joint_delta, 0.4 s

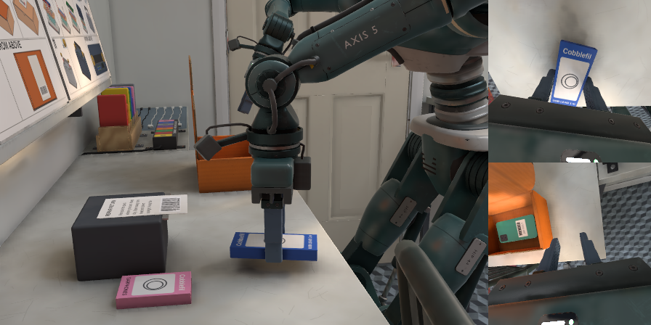R joints 97 60 -113 136 -127 65 -93, 400 -191 115, 44 11 -89, 0 -99 -12, 36. L joints 96 61 -123 84 97 -63 2, 472 420 32, 0 0 -100, -31 -95 0, 49. Torso joints 393. Base. Camera 612 1005 302, -17 -95 -26, -98 18 -3

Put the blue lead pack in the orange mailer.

L519510509512499473502496 B500500500
